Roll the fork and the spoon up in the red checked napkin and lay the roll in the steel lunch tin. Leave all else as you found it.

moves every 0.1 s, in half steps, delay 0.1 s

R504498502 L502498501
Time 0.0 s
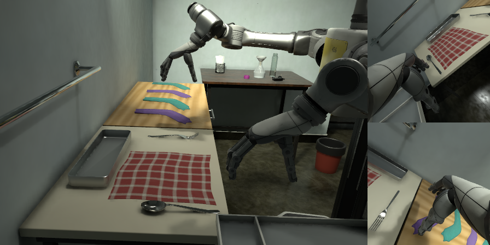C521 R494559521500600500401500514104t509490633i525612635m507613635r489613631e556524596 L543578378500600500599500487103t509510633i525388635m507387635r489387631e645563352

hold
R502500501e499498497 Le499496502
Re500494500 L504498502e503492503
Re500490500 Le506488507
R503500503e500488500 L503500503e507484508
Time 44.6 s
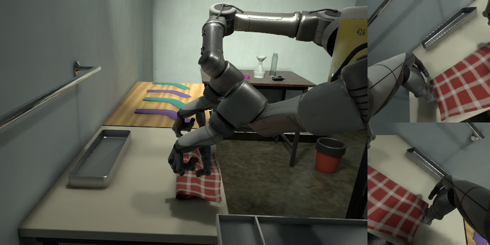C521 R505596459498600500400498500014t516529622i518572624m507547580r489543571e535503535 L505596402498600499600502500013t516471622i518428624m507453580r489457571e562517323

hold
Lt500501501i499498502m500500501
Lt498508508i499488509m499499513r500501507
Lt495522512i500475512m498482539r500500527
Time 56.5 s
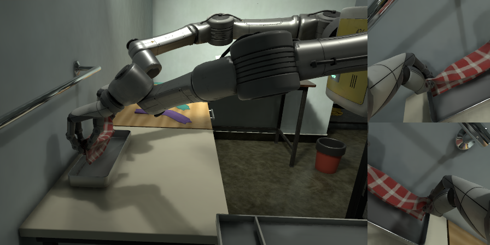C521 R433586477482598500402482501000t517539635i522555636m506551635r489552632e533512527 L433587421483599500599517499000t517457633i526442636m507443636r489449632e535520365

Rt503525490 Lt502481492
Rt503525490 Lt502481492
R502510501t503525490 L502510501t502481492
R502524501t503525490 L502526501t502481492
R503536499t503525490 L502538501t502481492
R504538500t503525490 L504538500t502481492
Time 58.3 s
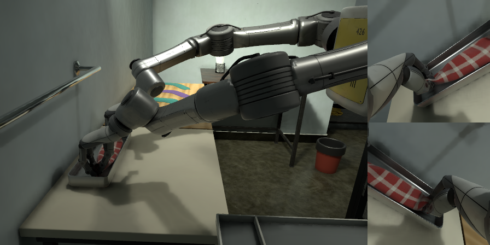C521 R440605477491600500400491501000t517539635i522555636m506551635r489552632e534521526 L440605421491600500600509500000t517457633i526442636m507443636r489449632e536529366

Rt503525490 L502500501t502481492
Rt503525490 Lt502481492
R504498502t503525490 Lt502481492
Rt503525490 Lt502481492
Rt503525490 Lt502481492
Rt503525490 Lt502481492
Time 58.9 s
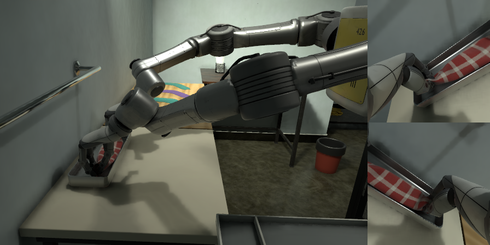C521 R440605477491600500400491501000t517539635i522555636m506551635r489552632e534522526 L440605421491600500600509500000t517457633i526442636m507443636r489449632e536529366

Rt503524491 Lt502481492m499508496
Rt502517493i501491496m500501498r500505500 Lt501488495i498507496m499503497r500495500
R504496502t499500498i503507500m500514501r500515501 L503498499t499504499i500493499m499491499r500488500
R504494502t498488499i502519501m500522501r500521501 Lt497516501i500486500m500486499r500477500
R503492499t497484500i501522499m500519500r500521500 L502494501t497519502i499483500m500483500r500483500
Rm500514500r500511499 Li499487500r500490500
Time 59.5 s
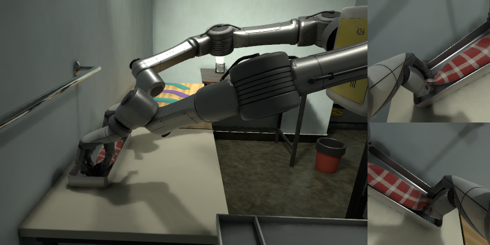C521 R440604477491600500400491501016t516534634i525566636m507567636r489569633e534521526 L440605421492600499600508499017t516466633i526432635m507432635r488432632e536529366

R504494500t499494500i500507499 L502492501t499506500i499494500r500494500
R502492501t500499500i500501500m500503500 L500492500i500499500r500496500
R496486500 L496488500
R496478500 L496480500
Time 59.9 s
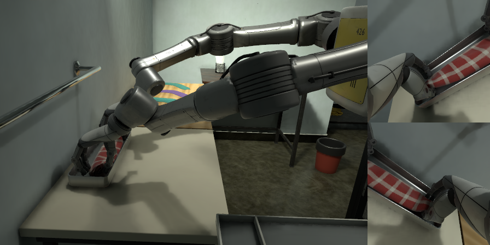C521 R440603477491600500400491501035t514525634i525577635m507576635r489576632e534521526 L439604421491600499600509499035t514475634i525423635m507424635r488423632e536528366

R497470501 L497470501
R504456502 L503456499
R512444503 L511444496
R542440515499500497500 L539440487501502498500e506456463
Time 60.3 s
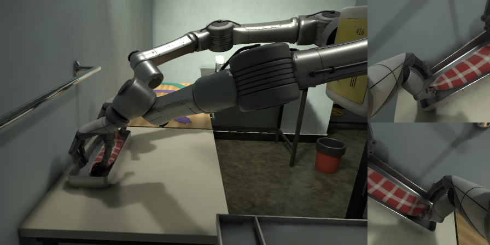C521 R439596477491600500400491501035t514525634i525576635m507576635r489576632e534518527 L438597421491600499600509499035t514475634i525424635m507424635r488423632e535525366

R573444523500500496500 L573444476500502496500e518450438
R594450530501502494500 L591448469499500493500e529452427
R599454530500502491500 L596456467500500491500e532460431
R594458530500500491500 L592460467500502491500e534462436
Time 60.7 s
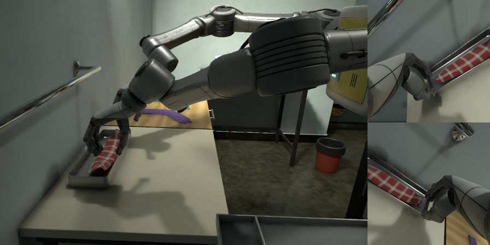C521 R454585482493600500400493502035t514525634i525576635m507576635r489576632e536505540 L453585416494600499600506499035t514475634i525424635m507423635r488423632e539515353

R592464529500500491500 L588464470500502491500
R584464528500500491500 L583462472
R579470525502502492500 L575468475499500493500
R550480516501502494500 L547480484
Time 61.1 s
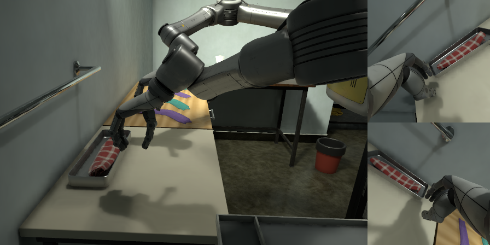C521 R472577488497600500400497502035t514525634i525576635m507576635r489576632e543495554 L471578410497600500600503498035t514475634i525424635m507423635r488423632e548507338

R521492507 L519492493
hold
hold
L504498502
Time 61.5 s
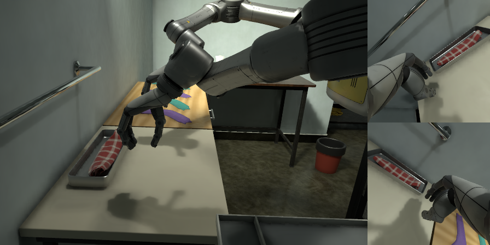C521 R476576489499600500400499503035t514525634i525576635m507576635r489576632e545492558 L475576408500600499600500498035t514475634i525424635m507423635r488423632e551505335

hold
R504496500
R504496500
R503498499
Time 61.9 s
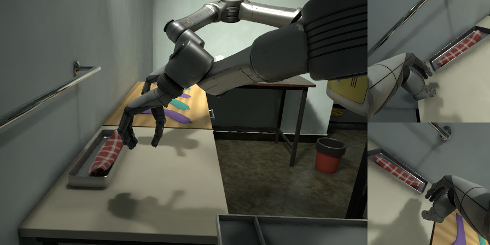C521 R477575489500600500400500503035t514525634i525576635m507576635r489576632e545492558 L476576408500600499600500498035t514475634i525424635m507423635r488423632e551505335

hold
hold
hold
hold
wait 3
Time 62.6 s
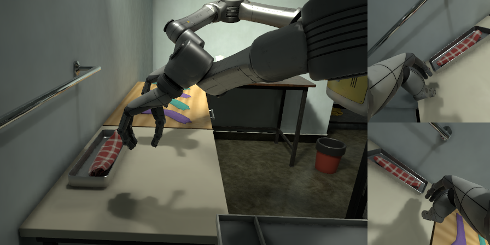C521 R477575489500600500400500503035t514525634i525576635m507576635r489576632e545492557 L475576408500600499600500498035t514475634i525424635m507423635r488423632e550505335

hold
hold
hold
hold
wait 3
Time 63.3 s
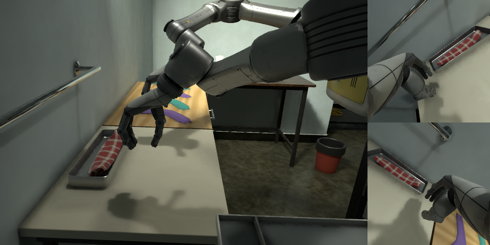C521 R477575489500600500400500503035t514525634i525576635m507576635r489576632e545492557 L475576408500600499600500498035t514475634i525424635m507423635r488423632e551505335

hold
hold
hold
hold
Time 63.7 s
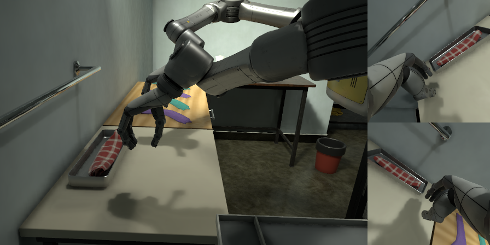C521 R477575489500600500400500503035t514525634i525576635m507576635r489576632e545492557 L475576408500600499600500498035t514475634i525424635m507423635r488423632e551505335

hold
hold
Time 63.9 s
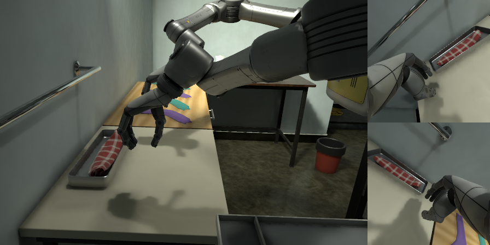C521 R477575489500600500400500503035t514525634i525576635m507576635r489576632e545492557 L475576408500600499600500498035t514475634i525424635m507423635r488423632e550505335

hold
hold
hold
hold
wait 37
done
